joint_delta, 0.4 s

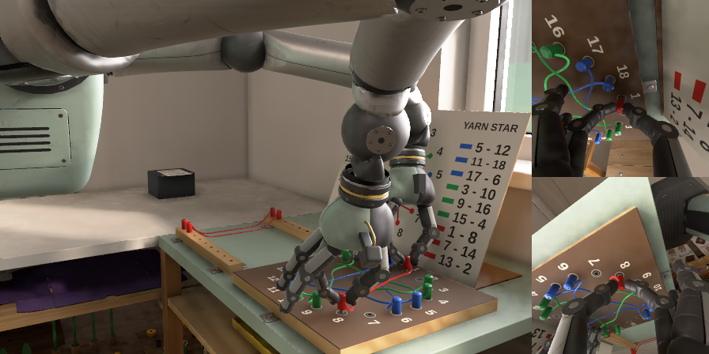R joints 98 58 -107 126 -65 3 -6, 425 -189 49, 1 27 -96, -96 28 7, 6, tips 0 -12 144, 23 80 144, 0 12 145, -23 80 144. L joints 96 -8 -115 48 -65 35 -40, 606 -90 49, -13 -24 -96, 97 -23 -8, 5, tips 0 12 144, 23 -80 144, 0 -11 146, -23 -80 144. Torso joints 666. Base. Camera 98 -721 313, 37 91 -17, 93 -37 0

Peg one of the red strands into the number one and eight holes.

R489497496492508492492494t500525486i500499501m500462475r500499500 L490494492488506501496495t500473484i500502501m500541472r500502500 B500500500
